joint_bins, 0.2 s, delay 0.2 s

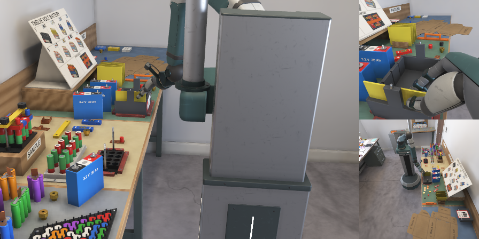R joints -39 55 117 -48 56, 484 386 907, 6 69 -72, 100 -5 3, 3, tips 15 37 125, 22 55 126, 4 56 126. Torso joints 746. Base. Camera -1053 161 1431, 93 4 -37, 6 -100 4

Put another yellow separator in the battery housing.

128 128 128 128 128 36 128 128 128 128 128 128 128 128 128 128 128 128 128
